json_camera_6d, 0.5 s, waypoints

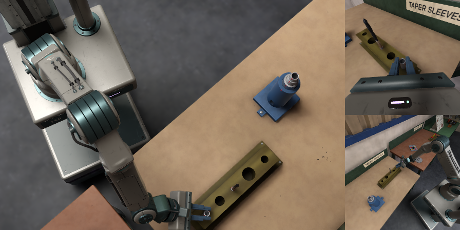R 100 294 1343, 82 19 54, -5 97 -25, 17. Camera 1478, 1 -26 -97
{"arm": {"position": [0.100, 0.294, 1.343], "rotation": [0.573, -0.178, -0.800, -0.055, 0.966, -0.254], "gripper": 0.017}}

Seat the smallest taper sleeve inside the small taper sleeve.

{"arm": {"position": [0.107, 0.257, 1.240], "rotation": [0.572, -0.179, -0.800, -0.054, 0.965, -0.255], "gripper": 0.000}}
